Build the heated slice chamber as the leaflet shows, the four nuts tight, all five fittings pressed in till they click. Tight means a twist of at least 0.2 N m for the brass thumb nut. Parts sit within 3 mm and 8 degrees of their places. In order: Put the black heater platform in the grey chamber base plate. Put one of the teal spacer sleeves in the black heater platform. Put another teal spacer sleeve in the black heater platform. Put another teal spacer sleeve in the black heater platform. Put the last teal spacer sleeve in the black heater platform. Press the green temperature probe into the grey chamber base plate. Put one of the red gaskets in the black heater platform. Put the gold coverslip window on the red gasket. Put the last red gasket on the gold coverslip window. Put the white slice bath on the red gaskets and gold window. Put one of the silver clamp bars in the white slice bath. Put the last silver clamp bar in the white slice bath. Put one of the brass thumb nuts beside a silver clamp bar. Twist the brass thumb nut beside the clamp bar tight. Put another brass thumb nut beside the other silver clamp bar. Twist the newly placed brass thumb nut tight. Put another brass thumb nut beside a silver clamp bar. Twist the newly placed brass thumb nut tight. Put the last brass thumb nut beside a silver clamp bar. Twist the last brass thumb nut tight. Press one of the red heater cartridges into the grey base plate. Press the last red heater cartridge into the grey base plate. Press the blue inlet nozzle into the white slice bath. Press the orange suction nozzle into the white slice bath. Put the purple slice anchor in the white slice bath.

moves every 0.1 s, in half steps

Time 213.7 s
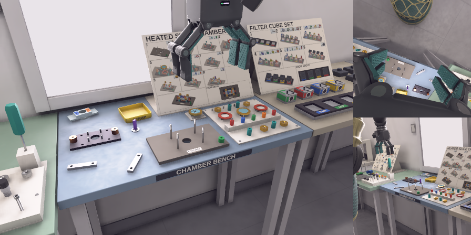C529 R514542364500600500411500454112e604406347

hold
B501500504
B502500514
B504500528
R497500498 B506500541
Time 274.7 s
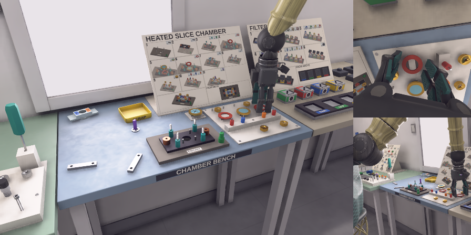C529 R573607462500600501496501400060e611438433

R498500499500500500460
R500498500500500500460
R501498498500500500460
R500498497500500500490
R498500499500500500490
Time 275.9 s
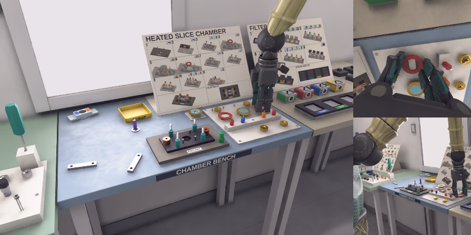C529 R573607462500600500496500400046e611438433

R495456496500498500500e533476478
R480446484500494500500e525470471
R461452469500490500500e498470473
R438468456500488500500e465474477
R422480447500488500500e445482482
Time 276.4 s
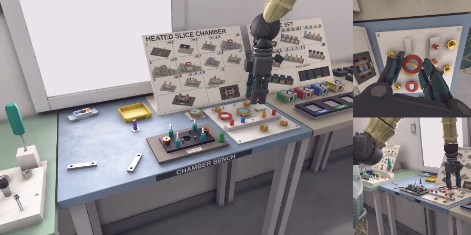C529 R563596454500600501503501400046e612431426

R419488444500488500500e437486483
R419488441500488500500e438490485
R419490441499486502500e441492484
R418490443499486502500e441492484
R419490441499488502500
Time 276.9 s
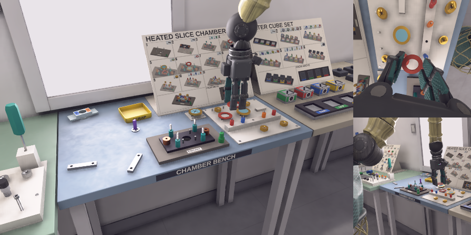C529 R542593439500600501515501401046e593427421

R419490441499488502500
R419490441499488502500
R419488441499488502500
R418488443499488502500
R419490444499486502500
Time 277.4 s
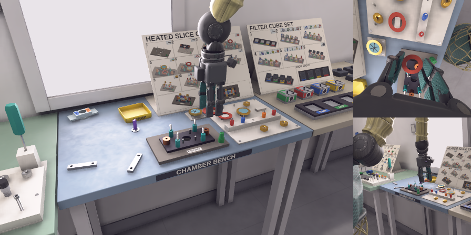C529 R520590423500600501526501404046e576425414

R421492443499486502500e453506486
R422496444499488502500e450510486
R435516454500488500500e442518490
R452534467500490500500e438526495
R475544483499494502500e449528500
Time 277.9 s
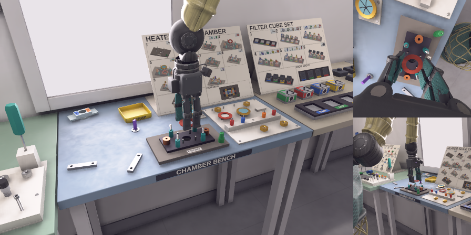C529 R503594411501600501537501407046e560429409

R494540495e462524503
R501530498e476518504
R500518500e484510500
Re491504498
hold
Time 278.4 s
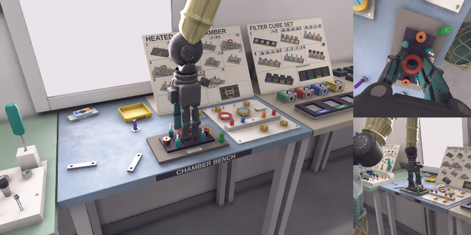C529 R503600411500600500537500407046e554433410

hold
hold
R501506498
R501512498
R500520500
R500522500
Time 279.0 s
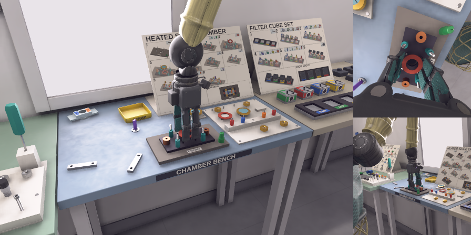C529 R503603411500600500537500407046e552434410

R500520500
R498512499499500502510
hold
hold
hold
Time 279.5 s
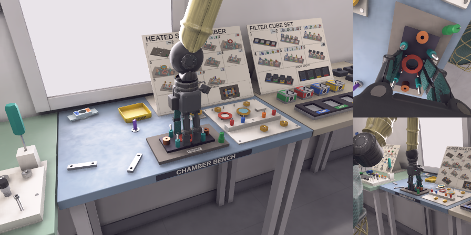C529 R503606411499600500537500407057e550436410

hold
R500500500
hold
hold
hold
R501474498
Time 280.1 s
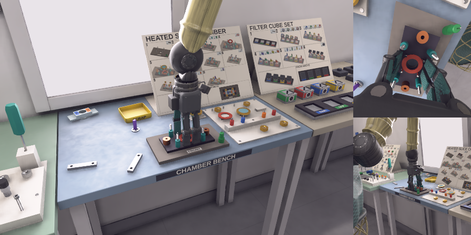C529 R503605411499600500537500407057e550436410

R503450500
R509430505
R522430515500502497503
R546452536
R568482556500502500500
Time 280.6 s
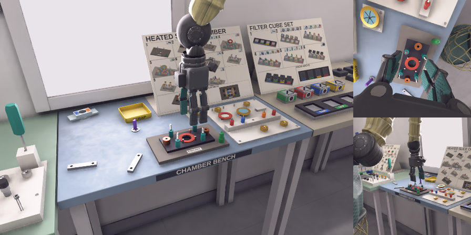C529 R510590416500600500536500407060e567428412

R579500565500502500500
R582506564
R580506563501504498500e576508537
R580506566e578510533
R580508566500504500500e573510527
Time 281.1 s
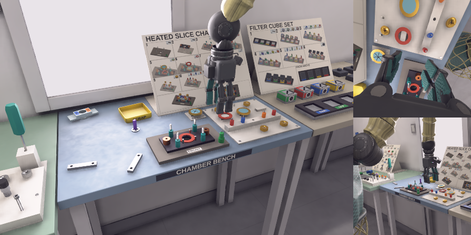C529 R532592434499600500534500406060e588429421

R580508566e573510524
R582506564501502498500e572512521
R580508563501502498500e571514520
R571512558501504498500e558516517
R558518549e540518517
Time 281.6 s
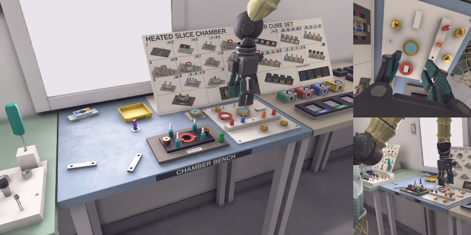C529 R552594451499600499531500405060e609433428

R538526533e513518516
R520530516501502498500e489516514
R508526506e477512510
R500516503e481506505
R500506500e489502501
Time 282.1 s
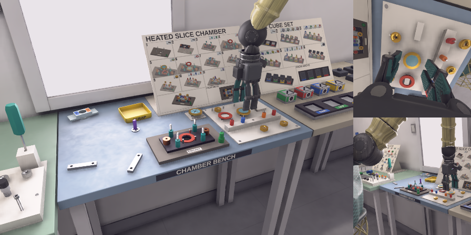C529 R556601455500600499530500405060e609437432

Re496500499
hold
hold
R497516500503500500500
R497530500
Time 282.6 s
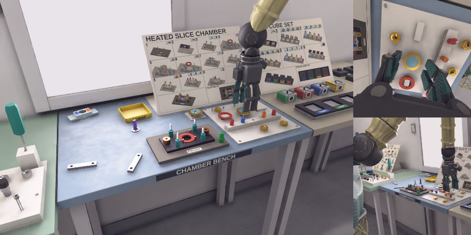C529 R556602454500600500530500405060e607437432

R498530499
R500520500e491514511
R501508498
R500502497
hold
